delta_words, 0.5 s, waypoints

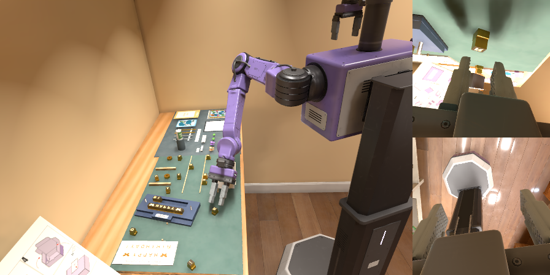R 581 231 1167, 0 100 0, 96 0 27, 94. L -37 661 674, -32 68 -66, 90 0 -44, 28. Base. Camera 729, -6 50 86, 99 11 0

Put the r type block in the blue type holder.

R left 1 near 1 L right 2 down 5 near 6 tipaway 23 ccw 36 tipright 3 B500500500
